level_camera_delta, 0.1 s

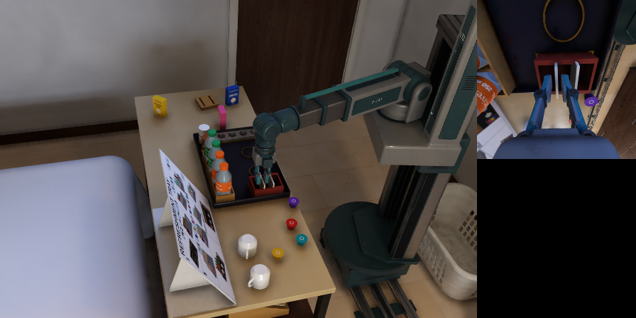R 125 1160 1234, 0 100 0, 97 0 24, 17. Base. Camera 1225, 2 66 75, 100 -4 0

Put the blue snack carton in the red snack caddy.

R500500500500500500500
